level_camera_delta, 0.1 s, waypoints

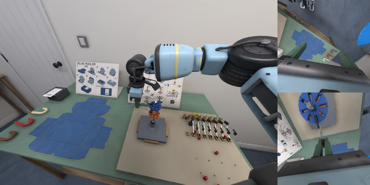R -6 331 351, 0 100 1, -17 1 -99, 8. L -513 65 76, 0 100 0, -98 0 -21, 110. Base. Head -12 36. Camera 1356, 0 59 81, 100 0 0

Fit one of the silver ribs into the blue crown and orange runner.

R500500500499500501514 L500499499500500500500 B500500500 E501499
